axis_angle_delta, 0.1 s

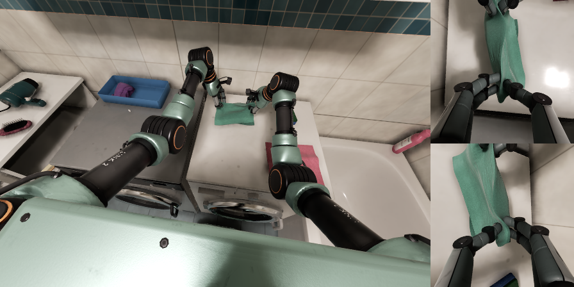R 702 -72 947, 43 33 -84, 89 0 46, 2, tips 0 -8 143, 12 9 146, -12 13 146. L 687 66 951, 9 -33 -94, -100 -1 -10, 3, tips 0 9 143, 12 -11 146, -12 -13 146. Base. Head 9 57. Camera 124 11 1482, 53 8 -84, 15 -99 0

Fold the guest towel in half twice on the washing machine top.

right position: 1.8 -0.5 -1.5; rotation: -0.82 -0.46 -0.34 0.4; gripper: 0.0; thumb: 0.0 2.3 -1.3; index: 0.0 -2.1 -1.1; middle: 0.0 -1.8 -0.9
left position: 1.4 0.1 -1.3; rotation: 0.17 -0.99 -0.01 3.5; gripper: 0.0; thumb: 0.0 -2.3 -1.4; index: 0.0 2.1 -1.0; middle: 0.0 1.8 -0.8
head: -0.1 0.0
